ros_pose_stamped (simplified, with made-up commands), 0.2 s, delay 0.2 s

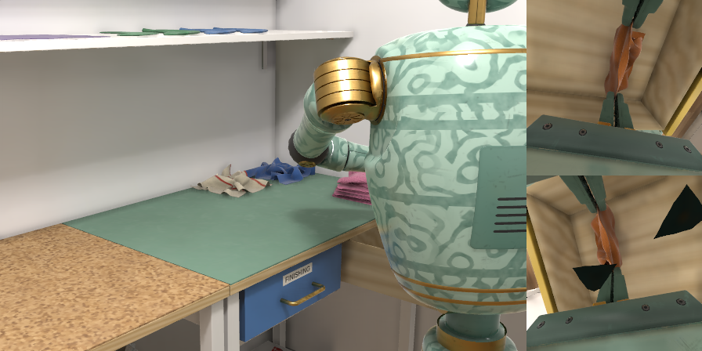R 420 -152 760, -32 11 -94, 74 65 -18, 2. L 342 -65 761, -13 -12 -98, -75 -64 18, 4. Base. Camera -1020 561 1312, 96 -15 -24, -16 -99 0
right_pose: {position: {x: 0.4199, y: -0.1517, z: 0.7599}, orientation: {x: -0.420, y: -0.892, z: 0.019, w: 0.169}}
right_gripper: {position: 0.0019}
left_pose: {position: {x: 0.3423, y: -0.0653, z: 0.7609}, orientation: {x: 0.904, y: -0.418, z: -0.036, w: 0.084}}
left_gripper: {position: 0.0041}
base: {forward: 0.0000, left: 0.0000, turn_left: 0.000}

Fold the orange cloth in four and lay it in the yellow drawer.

right_pose: {position: {x: 0.4409, y: -0.1337, z: 0.7543}, orientation: {x: -0.423, y: -0.890, z: 0.019, w: 0.170}}
right_gripper: {position: 0.0000}
left_pose: {position: {x: 0.3629, y: -0.0473, z: 0.7555}, orientation: {x: 0.906, y: -0.414, z: -0.040, w: 0.080}}
left_gripper: {position: 0.0065}
